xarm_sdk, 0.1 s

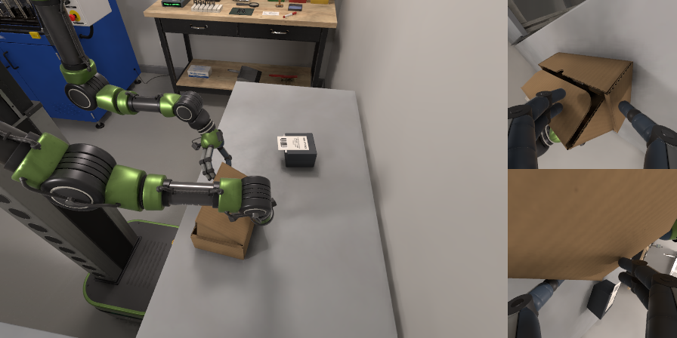R 609 39 90, -27 74 -62, -47 46 75, 75, tips 0 -47 145, 12 45 147, -12 45 146. L 487 107 98, 38 -69 -62, 40 72 -57, 77, tips 0 47 145, 12 -46 146, -12 -50 146. Base. Camera 694 -420 753, -12 65 -75, 98 18 0
right.set_servo_cartesian([609.0, 39.4, 89.6, 129.4, 12.9, -149.3])
right.set_gripper_position(503)
right.move_thumb(0.0, -46.7, 145.4)
right.move_index(11.5, 45.0, 146.7)
right.move_middle(-11.5, 45.1, 146.5)
left.set_servo_cartesian([486.8, 107.3, 97.5, -137.6, 33.0, 177.8])
left.set_gripper_position(522)
left.move_thumb(0.0, 46.7, 145.3)
left.move_index(11.5, -45.8, 146.3)
left.move_middle(-11.5, -49.9, 146.4)
base.move(0.0, 0.0, 0.0)

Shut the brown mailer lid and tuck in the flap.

right.set_servo_cartesian([606.0, 39.2, 88.4, 131.4, 13.4, -146.8])
right.set_gripper_position(502)
right.move_thumb(0.0, -46.5, 145.5)
right.move_index(11.5, 45.0, 146.6)
right.move_middle(-11.5, 45.5, 146.5)
left.set_servo_cartesian([487.9, 107.7, 91.7, -138.1, 32.7, 178.1])
left.set_gripper_position(409)
left.move_thumb(0.0, 47.0, 145.2)
left.move_index(11.5, -45.5, 146.3)
left.move_middle(-11.5, -30.9, 146.4)
base.move(-0.1, -0.1, 0.0)
